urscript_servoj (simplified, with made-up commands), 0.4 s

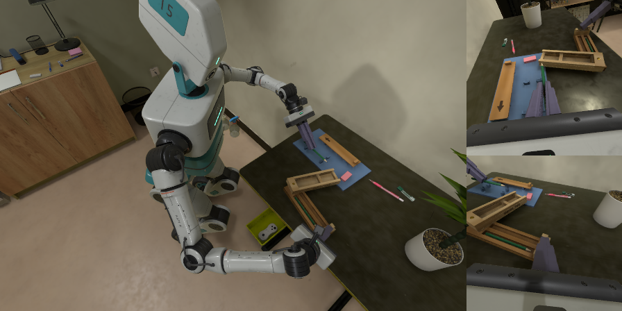R joints 32 41 -11 87 -97 72 -45, 601 -248 55, 49 66 -57, 81 -59 0, 0. L joints 41 50 -42 120 -121 58 9, 530 110 74, 56 -55 -62, -70 -71 0, 7. Torso joints 217. Base. Camera 358 -596 855, -16 59 -79, 97 23 -2
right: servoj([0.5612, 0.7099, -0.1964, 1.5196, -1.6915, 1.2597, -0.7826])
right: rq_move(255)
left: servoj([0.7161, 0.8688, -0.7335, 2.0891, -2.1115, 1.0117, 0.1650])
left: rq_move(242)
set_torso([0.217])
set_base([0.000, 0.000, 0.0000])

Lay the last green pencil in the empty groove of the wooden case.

right: servoj([0.5623, 0.7094, -0.2007, 1.5160, -1.6954, 1.2628, -0.7824])
left: servoj([0.8068, 0.6171, -0.8434, 2.0321, -2.2786, 1.1198, 0.2627])
left: rq_move(255)
set_base([0.000, 0.000, 0.0001])
